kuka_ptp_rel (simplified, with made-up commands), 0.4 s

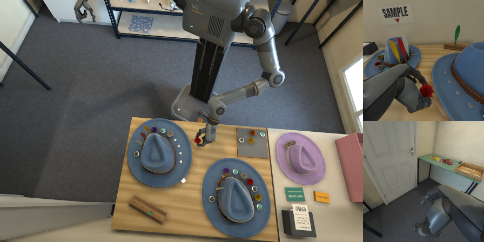R joints -49 55 58 102 93 -65 19, 295 -669 1131, 25 44 -87, 77 -63 -10, 31, tips 17 14 123, 26 79 125, 6 44 75, -13 40 67. L joints 7 46 -40 108 2 -59 112, 562 222 930, 29 -41 -87, -71 -70 10, 14, tips 17 -26 123, 26 -70 125, 6 -44 68, -13 -41 61. Torso joints 799. Base. Camera 912 257 1963, -36 -16 -92, -48 88 4

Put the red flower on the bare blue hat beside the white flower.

R: PTP_REL {A1 -0.05, A2 -0.10, A3 0.01, A4 0.11, A5 -0.03, A6 0.04, A7 0.00}
L: PTP_REL {A1 7.74, A2 -7.24, A3 -5.99, A4 -6.95, A5 0.06, A6 1.48, A7 -3.91}
L: GRIP(0.1)
